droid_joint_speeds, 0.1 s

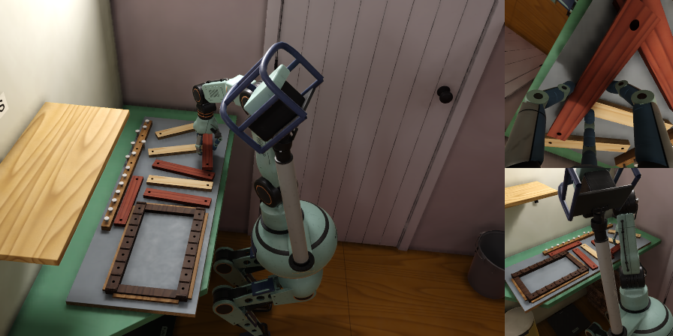R joints 51 -7 121 12 59 -60, 238 -254 64, 0 -1 -100, 100 5 0, 54, tips 0 -32 149, 31 20 149, -30 19 148. Torso joints 56. Base. Camera 182 1256 1262, -7 -76 -65, -100 3 6

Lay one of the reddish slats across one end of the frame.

[-0.69, -0.07, -0.07, -0.09, 0.04, 0.13, 0.73, 0.000, 0.000, 0.000, 0.000, 0.000, 0.000, 0.000, 0.000, 0.000, 0.000, 0.000, 0.000, 0.00]
